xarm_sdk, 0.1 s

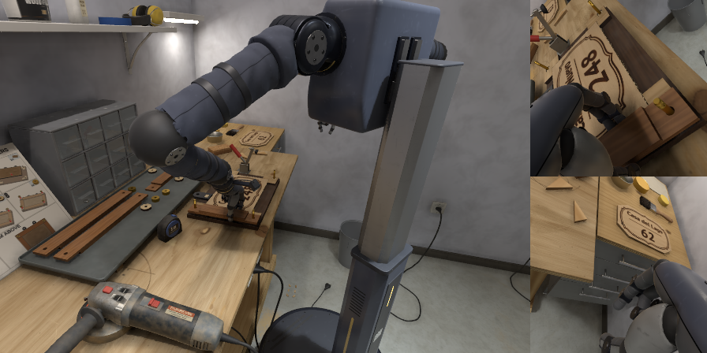R 452 -431 162, 0 0 -100, 98 20 0, 18, tips 15 24 125, 15 69 126, 6 44 74, -9 40 66, -21 39 60. L 288 228 43, 4 3 -100, -54 84 1, 45, tips 15 -17 124, 23 -77 126, 6 -76 126, -10 -43 56, -22 -42 51. Base. Camera -380 701 586, 66 -60 -45, -66 -75 4
right.set_servo_cartesian([452.1, -430.6, 162.3, 180.0, 0.2, 101.7])
right.set_gripper_position(155)
right.move_thumb(15.2, 24.1, 124.5)
right.move_index(15.4, 69.5, 125.6)
right.move_middle(5.9, 43.8, 74.3)
right.move_ring(-9.5, 39.7, 65.6)
right.move_little(-21.3, 38.9, 59.9)
left.set_servo_cartesian([287.8, 228.1, 42.7, 179.7, 3.2, -147.3])
left.set_gripper_position(395)
left.move_thumb(15.2, -16.9, 124.4)
left.move_index(23.3, -76.7, 125.7)
left.move_middle(6.4, -76.4, 125.6)
left.move_ring(-10.0, -42.8, 55.9)
left.move_little(-22.0, -42.1, 50.8)
base.move(0.0, 0.0, 0.0)

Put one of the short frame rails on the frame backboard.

right.set_servo_cartesian([452.0, -430.5, 162.4, 180.0, 0.2, 101.7])
right.set_gripper_position(156)
right.move_thumb(15.0, 24.5, 124.6)
right.move_index(15.0, 68.9, 125.6)
right.move_middle(5.9, 43.9, 74.6)
right.move_little(-20.9, 39.0, 59.1)
left.set_servo_cartesian([287.8, 228.4, 42.6, 179.7, 3.2, -147.4])
left.set_gripper_position(480)
left.move_thumb(15.2, -12.9, 124.4)
left.move_index(23.3, -81.8, 125.7)
left.move_middle(6.4, -81.5, 125.5)
left.move_ring(-9.9, -39.8, 58.9)
left.move_little(-21.0, -39.1, 53.8)
